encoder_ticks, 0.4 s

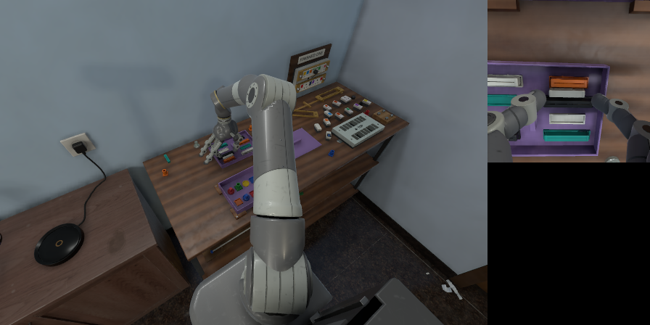R joints 36 59 27 73 -46 71 -112, 662 -227 57, -9 4 -99, 6 100 3, 60, tips 0 -43 176, 30 124 157, 0 41 178, -30 124 157. Torso joints 818. Base. Camera 2 114 843, 54 -36 -76, -55 -83 0
2463,2720,2354,2880,1526,2851,776,60,0,-43,176,30,124,157,0,41,178,-30,124,157,818,0,0,2048

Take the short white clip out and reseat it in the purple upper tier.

2400,2801,2307,2741,1492,3007,725,54,0,-40,176,30,125,157,0,40,178,-30,125,157,818,0,0,2048
